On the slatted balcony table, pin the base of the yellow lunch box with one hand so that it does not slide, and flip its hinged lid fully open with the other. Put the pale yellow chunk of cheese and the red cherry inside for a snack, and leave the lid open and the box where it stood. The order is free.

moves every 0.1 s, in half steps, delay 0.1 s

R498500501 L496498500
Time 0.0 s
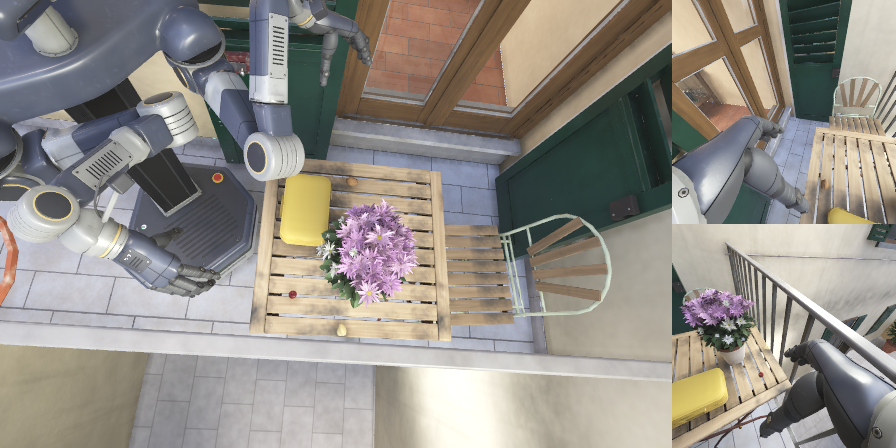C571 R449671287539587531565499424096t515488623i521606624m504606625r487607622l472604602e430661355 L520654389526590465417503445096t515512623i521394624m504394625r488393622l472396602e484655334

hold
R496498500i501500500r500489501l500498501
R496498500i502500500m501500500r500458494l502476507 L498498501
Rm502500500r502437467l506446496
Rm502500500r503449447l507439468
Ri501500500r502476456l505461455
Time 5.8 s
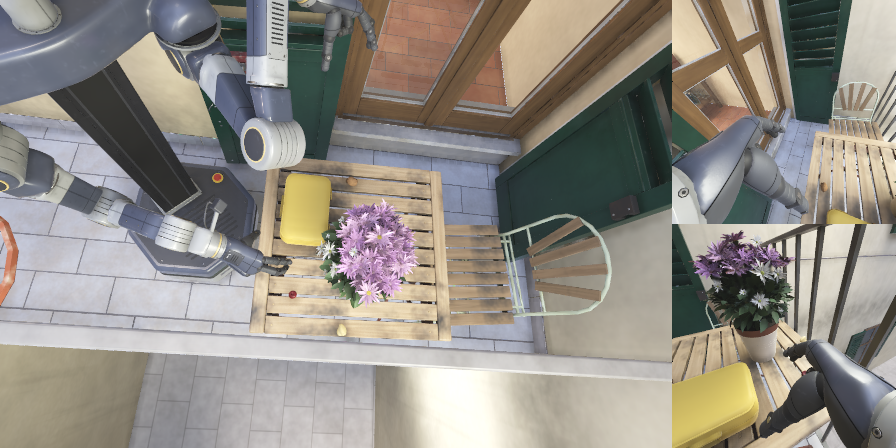C571 R481723304554574541568491427096t515488623i524605624m506606625r490540566l479539560e375728329 L520643389526590465417503445096t515512623i524394624m506394625r490460566l479461560e484643334

R481532517547512493500e450506490
R481526512541512494500
R482520510533510495500
R485514506525508498500
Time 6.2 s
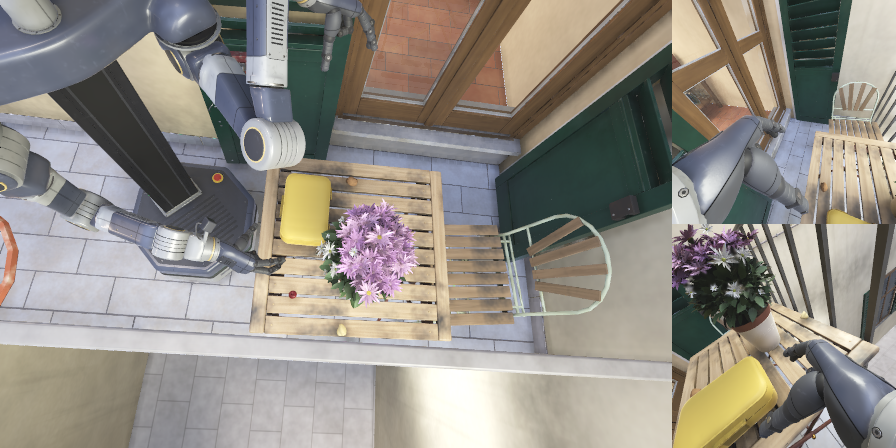C571 R478729309562553558561514422096t515488623i524605624m506606625r490540566l479539560e363729327 L520643389526590465417503445096t515512623i524394624m506394625r490460566l479461560e484644334

R490508502517506499500
R494504500508502499500
hold
R498500501500500500500
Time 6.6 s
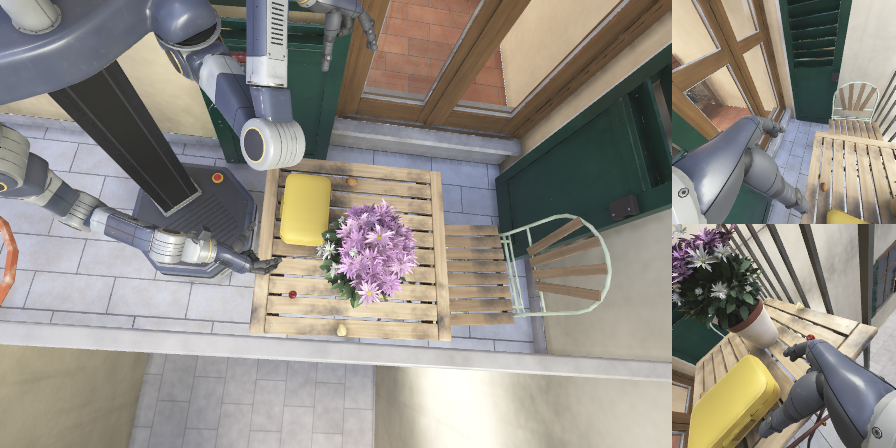C571 R476730309565546561558522422096t515488623i524605624m506606625r490540566l479539560e359729327 L520643389526590465417503445096t515512623i524394624m506394625r490460566l479461560e484644334

hold
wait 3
R496496502
hold
hold
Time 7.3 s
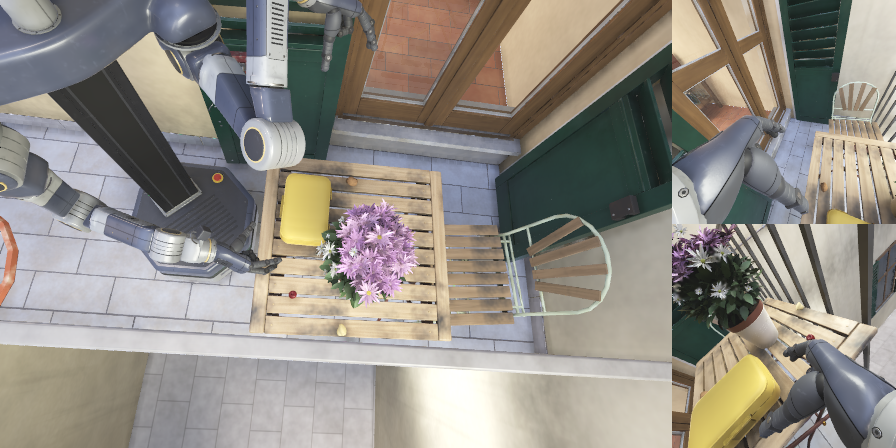C571 R476730309565546561558522422096t515488623i524605624m506606625r490540566l479539560e359729327 L520643389526590465417503445096t515512623i524394624m506394625r490460566l479461560e484644334

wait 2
L498500501501500497500
L503500501503498497500
L504500500503498497500
L508500499505498496500
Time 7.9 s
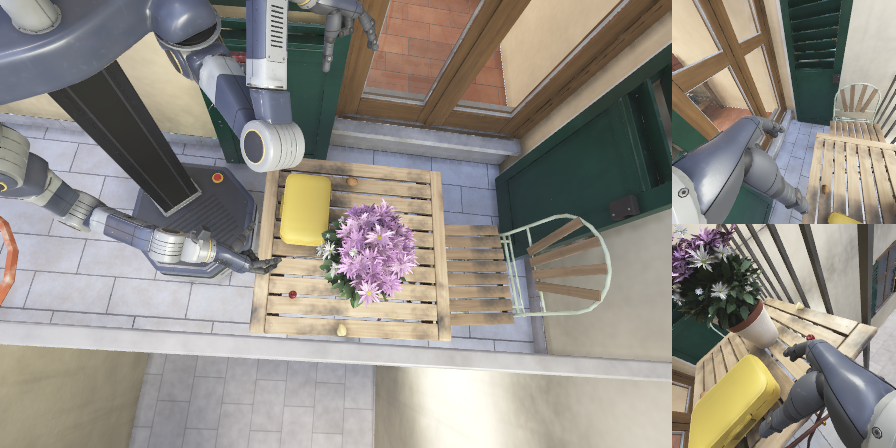C571 R476730309565546561558522422096t515488623i524605624m506606625r490540566l479539560e358729327 L521643389528590467417505444096t515512623i524394624m506394625r490460566l479461560e484645334

L510502498506496493500
L512502497509496490500e500542496
L513500495511496489500e501546497
L513502495510496487500e494546496
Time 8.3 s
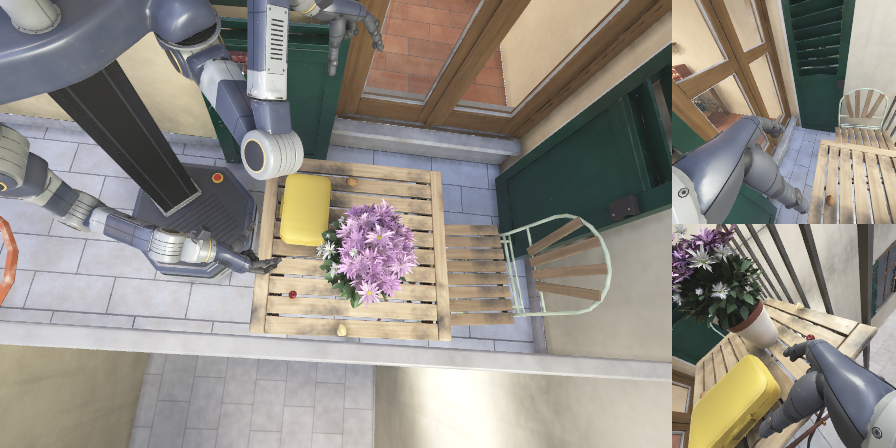C571 R476730309565546561558522422096t515488623i524605624m506606625r490540566l479539560e358729327 L524643388534590474419514442096t515512623i524394624m506394625r490460566l479461560e483653333

L517502493509496485500e493548499
L518500490511498485500e496558500
L518498486512498482500e490560502
L518498482513500479500e486566504
